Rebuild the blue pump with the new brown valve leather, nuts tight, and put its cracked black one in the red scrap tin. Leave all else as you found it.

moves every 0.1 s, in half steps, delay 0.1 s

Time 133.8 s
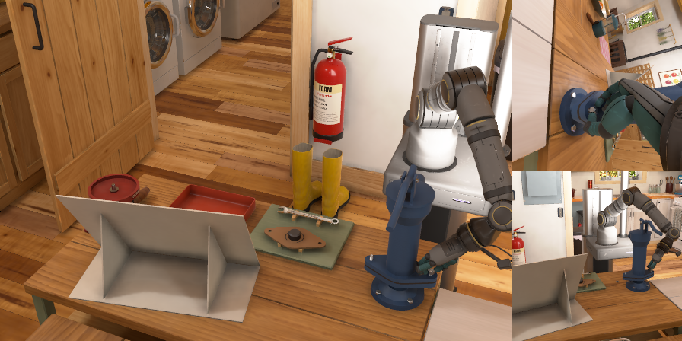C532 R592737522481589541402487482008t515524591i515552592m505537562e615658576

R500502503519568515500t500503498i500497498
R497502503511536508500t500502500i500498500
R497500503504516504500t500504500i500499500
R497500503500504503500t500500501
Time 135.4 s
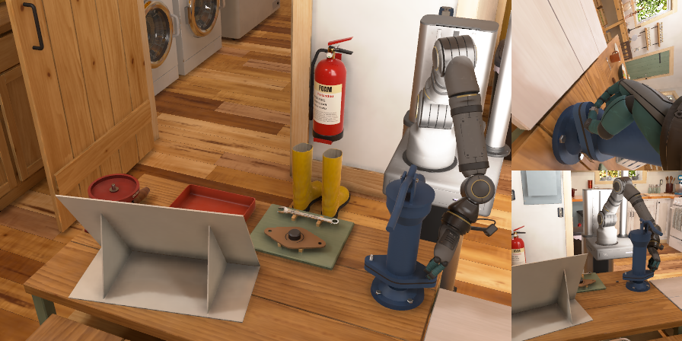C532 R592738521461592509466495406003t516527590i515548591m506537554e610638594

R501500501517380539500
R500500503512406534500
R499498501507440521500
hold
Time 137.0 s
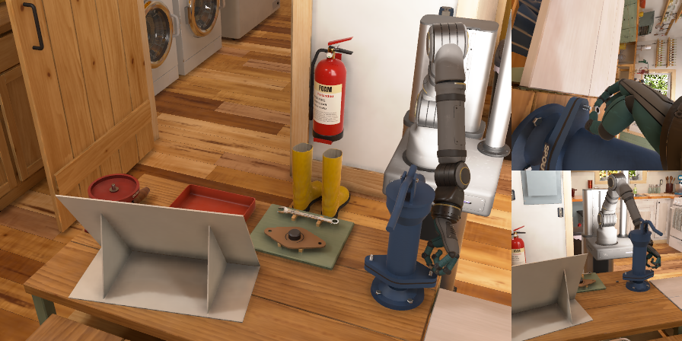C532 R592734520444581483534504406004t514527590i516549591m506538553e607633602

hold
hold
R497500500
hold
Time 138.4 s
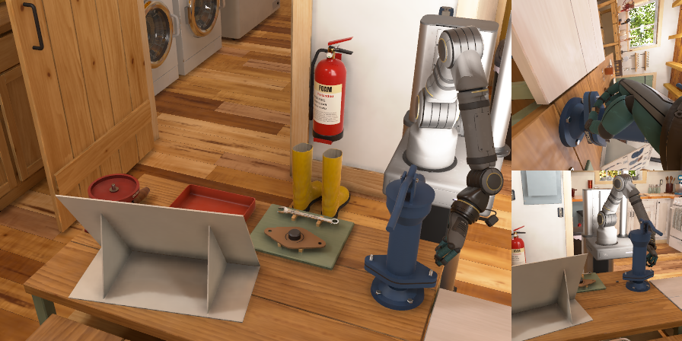C532 R598739534449585509461486409003t515527590i515548591m506538553e615636597

R491566564505612483500t501509496i502492496
R484572548511600483500t501510496i502491495
R483574531514576483500
R485570519513550487500i501490495
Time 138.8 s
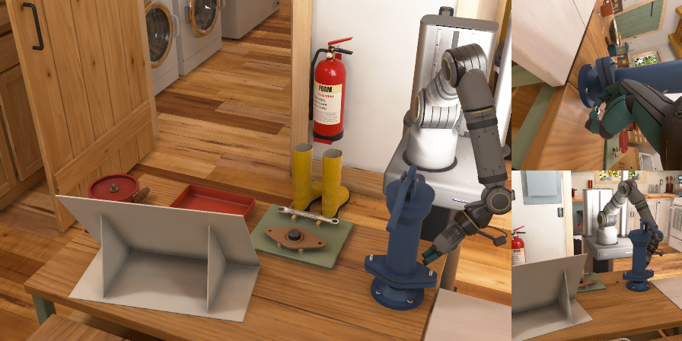C532 R597748543466588533422493438002t515528590i516548591m506538553e615642589

R490558510508528491500
R493542504t501507497i501493496
R496524501t500502499i501497499
Rt500499500i501500500
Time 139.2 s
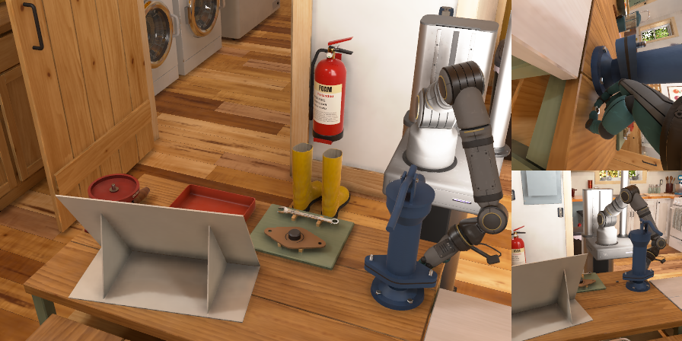C532 R596756545476587542412499452003t514528590i516548592m506538553e612649582

Rt500499500i500501500
Rt500499500i500503500
Rt500498500i500503500
Rt500497500i500505500
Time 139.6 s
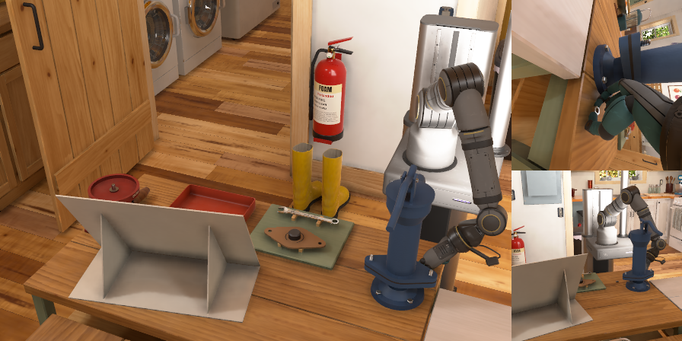C532 R596757545476587542412499453005t514526590i516549591m506538553e612650581

Rt500497500
Rt500497500i500504501
Ri500503502
hold
Rt500501500i500503502
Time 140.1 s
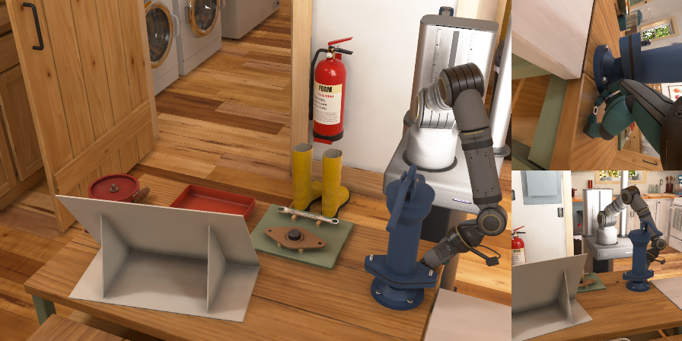C532 R596757545476588542412499452011t514522590i516553591m506538553e612650581

Rt501502500
hold
Rt500501500
Rt500501500
hold
R497500500
R500490500501498501500
R504472499503492503500t500498500i499507502m500500501
R513444496509478511500t499492501i498513501m500499505
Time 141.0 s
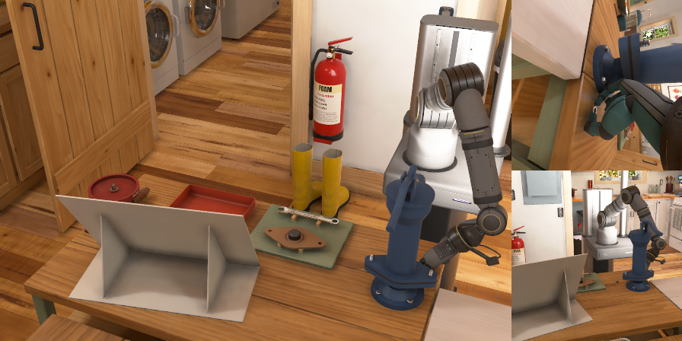C532 R596757545476587542412499452010t514525590i516555592m506538553e612650581

R524414490516460521500t498487502i497513499m500498506
R529390481523438534500t498484504i497514503m500499506
R529374470532420545500t499484509i498515510m500500505
R521366456535406553500t500484512i499517513
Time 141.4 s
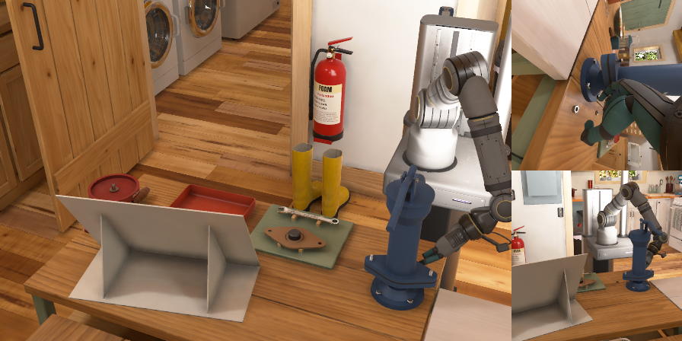C532 R599744543457580541425494434031t513510593i513571594m506536559e615645586

R506362445536402558500t501482509i500513508
R489360439536402560500
R474362441535410562500t500493500i501503499
R463376452530422558500t499497499
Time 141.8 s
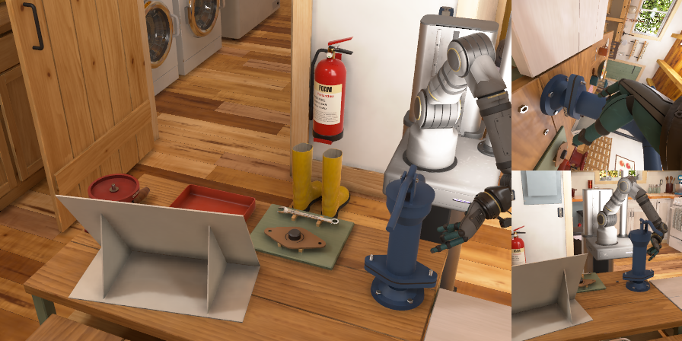C532 R599722535420556522469493405058t513491604i512587605m506537562e619637594

R460396467526438551500
R469428481519460535500t500499500
R479458490510478521500
hold
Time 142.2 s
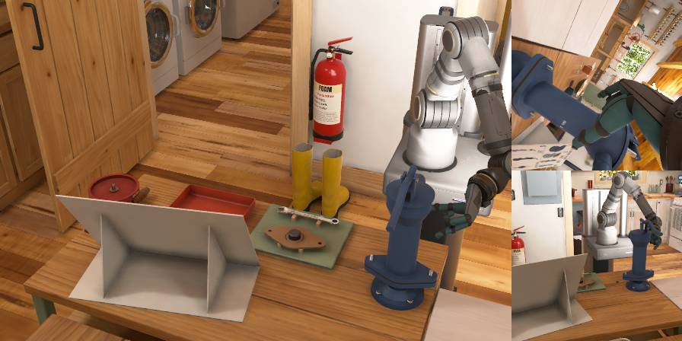C532 R593706529405532499501502400060t513489603i513586605m506537562e618631605

hold
hold
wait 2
Rm499500504
Ri502503499m499501518
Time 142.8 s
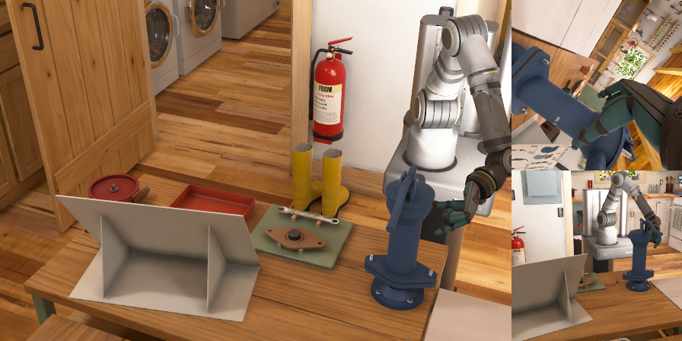C532 R592705528404529497504503400060t513489603i513586605m506537562e618630606

Ri504503499m498519536
Ri504503499m498546538
Rm499546525
Rm500535509
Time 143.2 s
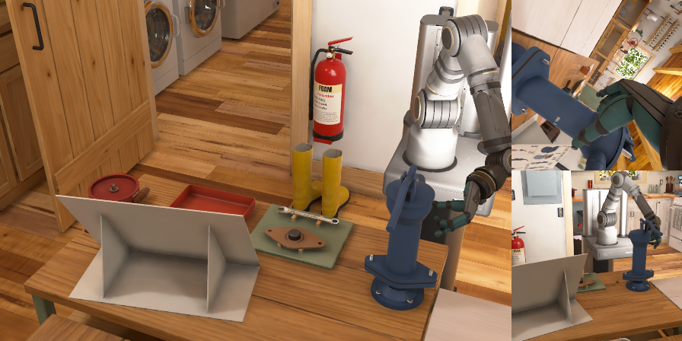C532 R592705528404529497504503400072t513489603i517585605m503563603e618630606

Ri501504499m500518500
hold
R494500500
R482504499m500501500
